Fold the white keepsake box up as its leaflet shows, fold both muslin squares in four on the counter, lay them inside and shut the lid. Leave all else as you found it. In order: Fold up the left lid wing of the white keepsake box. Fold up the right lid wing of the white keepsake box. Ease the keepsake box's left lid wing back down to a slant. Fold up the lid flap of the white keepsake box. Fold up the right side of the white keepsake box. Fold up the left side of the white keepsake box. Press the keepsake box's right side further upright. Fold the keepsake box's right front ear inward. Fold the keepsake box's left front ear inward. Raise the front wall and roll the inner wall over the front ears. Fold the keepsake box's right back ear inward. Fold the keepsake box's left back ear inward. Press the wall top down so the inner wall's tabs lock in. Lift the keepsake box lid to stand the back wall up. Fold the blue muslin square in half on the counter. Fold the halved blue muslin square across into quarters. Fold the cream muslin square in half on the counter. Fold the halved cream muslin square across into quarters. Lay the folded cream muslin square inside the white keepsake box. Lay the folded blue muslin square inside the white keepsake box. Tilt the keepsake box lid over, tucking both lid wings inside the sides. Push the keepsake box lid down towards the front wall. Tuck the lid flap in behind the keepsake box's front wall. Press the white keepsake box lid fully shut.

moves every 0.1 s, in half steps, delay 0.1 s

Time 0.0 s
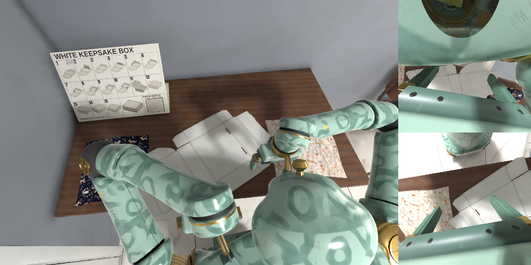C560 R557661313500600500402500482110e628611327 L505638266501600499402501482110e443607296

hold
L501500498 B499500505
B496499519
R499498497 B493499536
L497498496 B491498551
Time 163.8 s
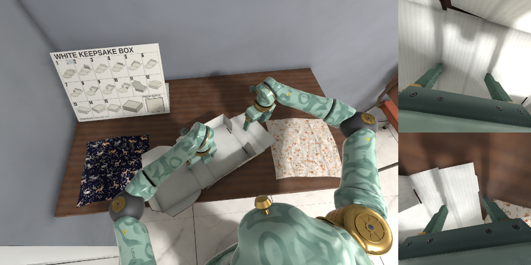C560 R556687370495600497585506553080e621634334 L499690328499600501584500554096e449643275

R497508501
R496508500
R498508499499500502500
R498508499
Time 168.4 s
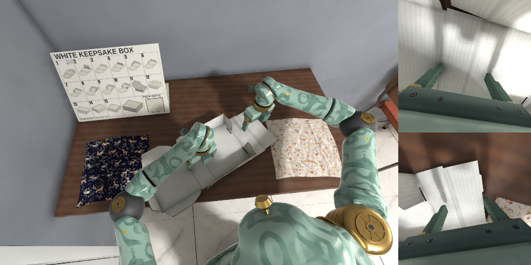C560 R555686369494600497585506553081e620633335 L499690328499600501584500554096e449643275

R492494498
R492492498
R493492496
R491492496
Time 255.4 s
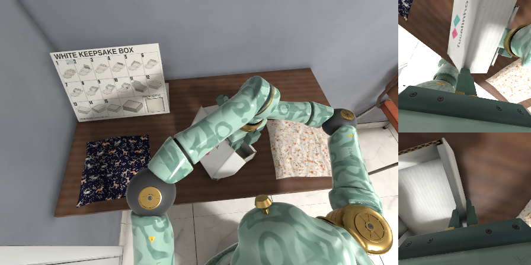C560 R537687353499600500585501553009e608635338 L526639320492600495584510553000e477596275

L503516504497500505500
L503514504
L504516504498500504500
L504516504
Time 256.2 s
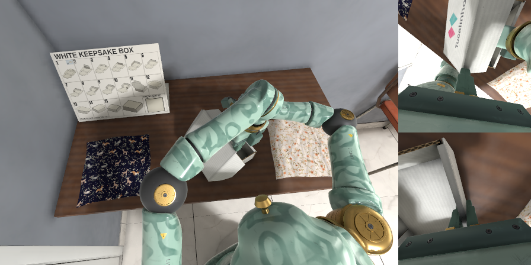C560 R537687353499600500585501553009e608635338 L528644321487599492584515552000e482598276

hold
hold
hold
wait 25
L495496497501500498500
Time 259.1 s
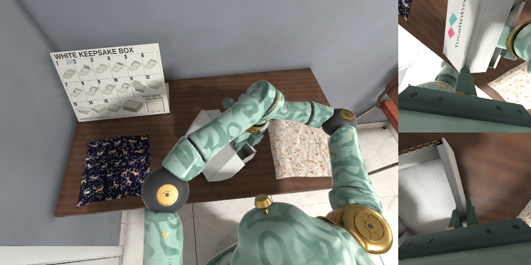C560 R537687353499600500585501553009e608635338 L528645321487599491584516552000e483598277

L487492494
L483488489502500496500
L479484488504500496500
L476482486503500495500
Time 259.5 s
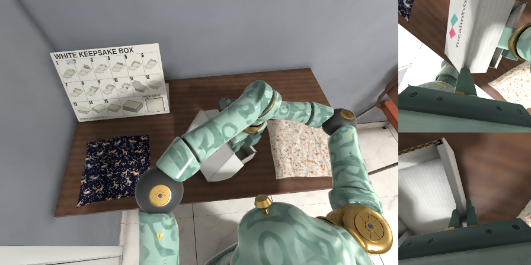C560 R537687353499600500585501553009e608635338 L526643320488599492584514552000e479598276

L476482486503500495500
L477484484504500493500
L475486483504500493500
L475486483504500493500
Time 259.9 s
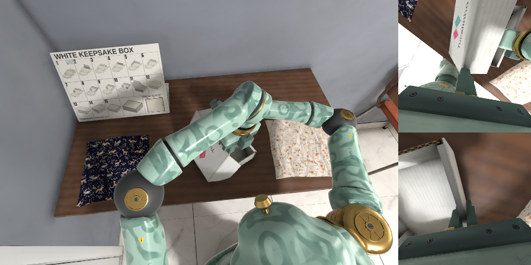C560 R537687353499600500585501553009e608635338 L521640317493600495585509553000e470596274

L476488486504500493500
L476488486504500493500
L475490483506500492500
L475492483506500492500
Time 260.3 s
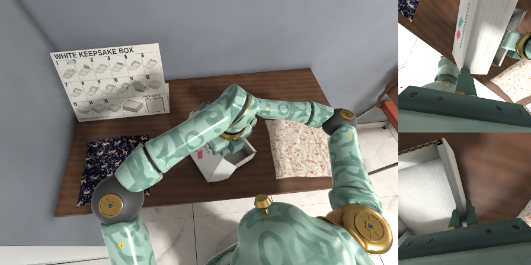C560 R537687353499600500585501553009e608635338 L516637314498600498585502553000e460596271

L475492483504500491500
L475492483504500491500
L474494485505500489500
L474496485505500489500
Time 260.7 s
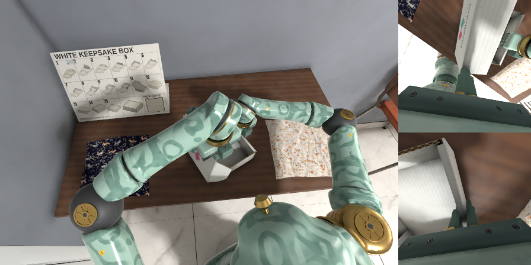C560 R537687353499600500585501553009e608635338 L510635310505600503585494553000e450598268

L475496483505502489500e458524486
L475490483506504492500
L474486485505506494500
L477482484505508494500
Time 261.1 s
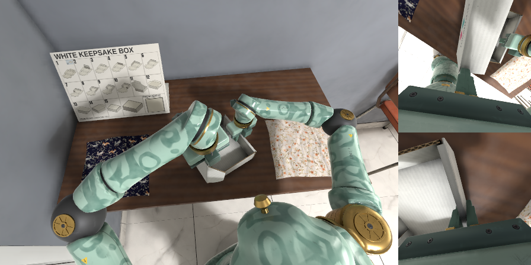C560 R537687353499600500585501553009e608635338 L505634307512599508585486551000e441602264

L477482484505510494500
L476484486504510497500
L475486488503510499500
L474486489502512501500
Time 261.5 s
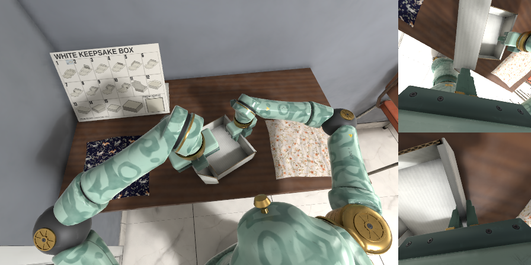C560 R537687353499600500585501553009e608635338 L500630304517598511587480545000e435602259

L470488489502514501500
L469488491501514503500
L469490491501514503500
L469490491501514503500
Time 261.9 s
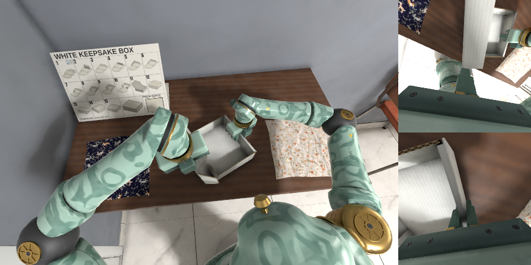C560 R537687353499600500585501553009e608635338 L493628302517598511591480536000e431601255

L470490489500514504500
L470488489500514504500
L470488492501514503500
L474490494501512503500
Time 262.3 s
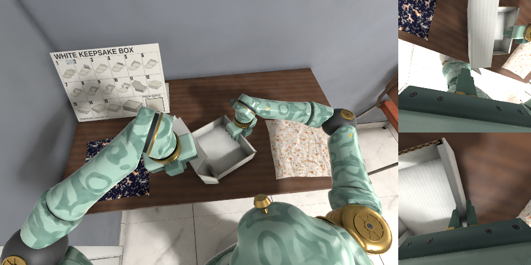C560 R537687353499600500585501553009e608635338 L487626300516598509595482526000e428599250

L482494496501508503500
hold
L498498499
hold
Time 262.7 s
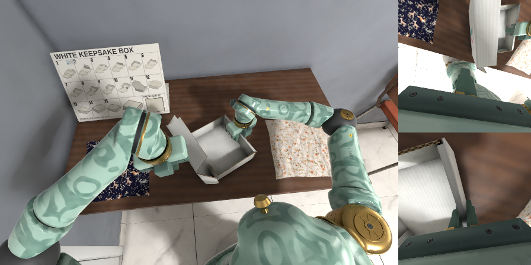C560 R537687353499600500585501553009e608635338 L483624299515598509597483520000e426598247

hold
R503498499500504500500 L495502502499496502500
R504494497500508500500 L489502504498492504510
R507492495500516500500 L484504505498488504506
R511492492500522500500 L479504507497486505500
